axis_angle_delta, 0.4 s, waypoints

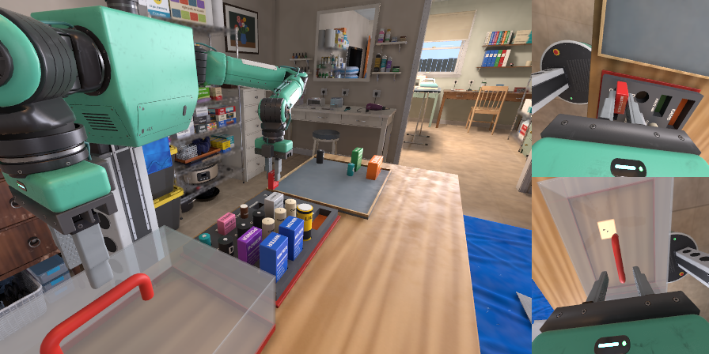R 364 -461 409, 0 0 -100, -97 25 0, 46. L 411 121 288, 0 1 -100, 97 -23 0, 19. Camera 627 -613 608, -29 88 -39, 95 31 -1

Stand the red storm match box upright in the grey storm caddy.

right position: 0.0 0.0 0.0
left position: -2.0 -8.0 -1.1; rotation: -0.15 0.12 -0.98 1.4; gripper: 1.6
